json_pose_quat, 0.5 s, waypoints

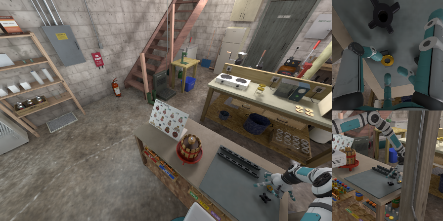R 666 -166 38, -1 1 -100, 94 35 0, 49, tips 0 -32 133, 111 -36 131, 19 26 133, -19 26 133, -108 -35 133. Base. Camera 9 240 954, 57 49 -66, 65 -76 0
{"arm": {"position": [0.666, -0.166, 0.038], "rotation": [0.004, -0.571, -0.821, -0.002], "gripper": 0.049, "thumb": [0.000, -0.032, 0.133], "index": [0.111, -0.036, 0.131], "middle": [0.019, 0.026, 0.133], "ring": [-0.019, 0.026, 0.133], "little": [-0.108, -0.035, 0.133]}, "base": [0.000, 0.000, 0.000]}

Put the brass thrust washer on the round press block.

{"arm": {"position": [0.667, -0.166, 0.031], "rotation": [0.001, -0.571, -0.821, -0.001], "gripper": 0.048, "thumb": [0.000, -0.031, 0.133], "index": [0.113, -0.037, 0.129], "middle": [0.018, 0.025, 0.133], "ring": [-0.018, 0.025, 0.133], "little": [-0.112, -0.036, 0.129]}}
